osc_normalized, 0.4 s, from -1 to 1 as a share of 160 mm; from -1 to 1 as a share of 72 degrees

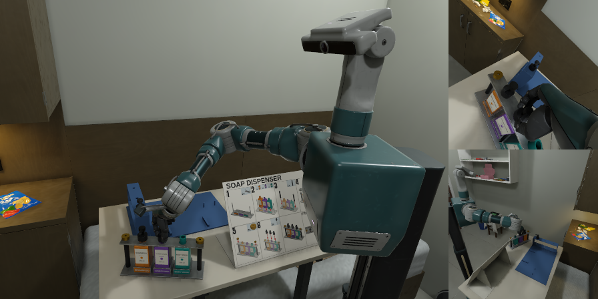R 509 -175 141, 1 0 -100, 55 -83 1, 23, tips 15 26 124, 23 63 125, 5 65 125, -10 43 56, -22 42 51. Base. Camera 292 579 741, 3 -93 -36, -100 -5 5

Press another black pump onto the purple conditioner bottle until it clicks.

[-0.003, -0.002, -0.053, 0.000, 0.000, 0.000, 0.84, 0.007, 0.049, -0.029, -0.004, -0.026, -0.011, 0.001, -0.027, -0.012, 0.000, 0.000, 0.000, 0.000, 0.000, 0.000, 0.000, 0.000, 0.000]
